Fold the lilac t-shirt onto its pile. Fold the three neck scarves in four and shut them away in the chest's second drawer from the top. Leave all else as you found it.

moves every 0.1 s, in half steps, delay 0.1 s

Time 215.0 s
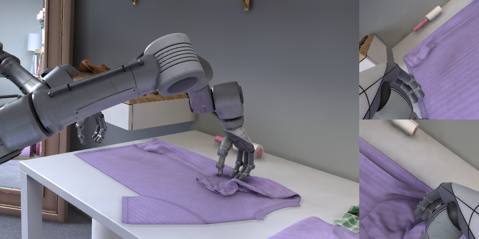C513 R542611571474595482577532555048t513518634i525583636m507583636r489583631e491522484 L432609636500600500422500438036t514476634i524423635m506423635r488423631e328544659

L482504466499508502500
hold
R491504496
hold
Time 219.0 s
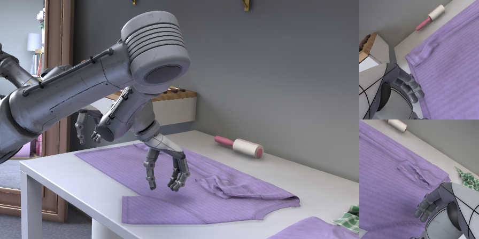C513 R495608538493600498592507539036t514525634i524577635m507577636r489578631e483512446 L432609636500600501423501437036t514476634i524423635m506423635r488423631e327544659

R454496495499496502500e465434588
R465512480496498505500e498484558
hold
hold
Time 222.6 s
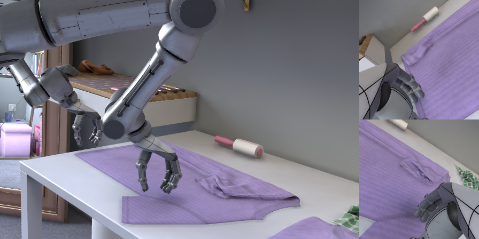C513 R491608536493600496592508539036t514525634i524577635m507577636r489578631e499489474 L430610632500600500420500440036t514476634i524423635m506423635r488423631e335527662

Re508502532 Le537494497
Re505502528 Le537498497
R496504494e501502527 Le537500497
Re502502525 Le537502497
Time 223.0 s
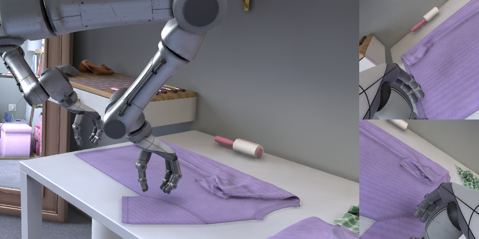C513 R491608536493600496592508539036t514525634i524577635m507577636r489578631e500489477 L430610632500600500420500440036t514476634i524423635m506423635r488423631e336525661

hold
Re501504522 Le536502498
hold
hold
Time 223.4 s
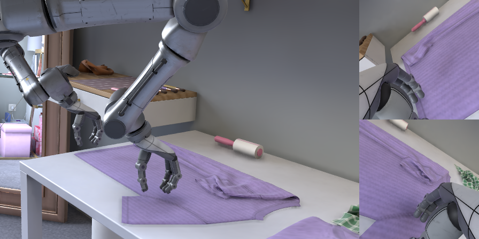C513 R491608536493600496592508539036t514525634i524577635m507577636r489578631e500489477 L430609633500600500420500440036t514476634i524423635m506423635r488423631e336524661

hold
R491504491501502498500 L495506496
R483508488501504498500e502528510 L495510498
R475514482500506496500e506544501 L493514497
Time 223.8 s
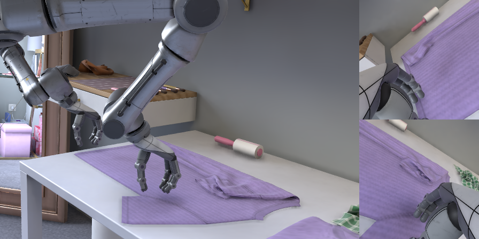C513 R490608536494600497592507538036t514525634i524577635m507577636r489578631e501489477 L430610632500600500420500440036t514476634i524423635m506423635r488423631e336524661

R469516477501508494500e506552501 L491518496
R467518476502510495500e504554500 L490520498
R466518478502510495500e504556495 L492520499
R466518478501510494500e501560494 L493520497
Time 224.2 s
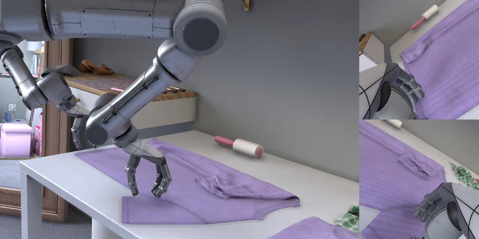C513 R484610532497600499595503531036t514525634i524577635m507577636r489578631e502500473 L429613633500600500420500440036t514476634i524423635m506423635r488423631e335525661

R468520479500508496500e500556491 L495520496
R478528486501504498500e498550490 L496522498
R489534491e496544489 L496520498
R494530493e495534491 L496514498
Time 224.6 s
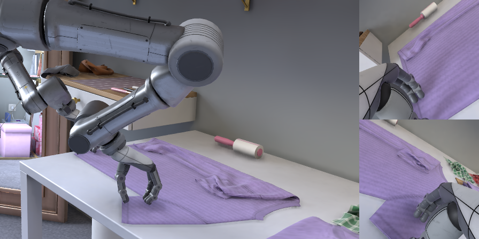C513 R479615530500600500596500526036t514525634i524577635m507577636r489578631e502514468 L429617633500600500420500440036t514476634i524423635m506423635r488423631e336528660

R494524495e496524498 L495512496
R495514496501500498500
hold
hold
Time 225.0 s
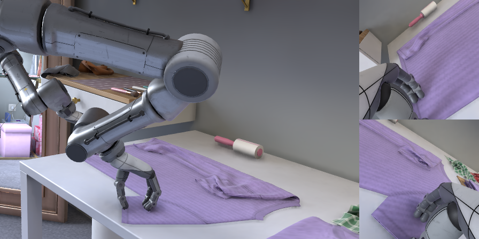C513 R479618529500600500597500526036t514525634i524577635m507577635r489578631e501521465 L429618633500600500420500440036t514476634i524423635m506423635r488423631e336529660

Rt500499500
hold
R495508496 L495508498i501500501
R494510495 Lm501499501
R494508495 L494508495502500501500
Rt500499501m500499500
hold
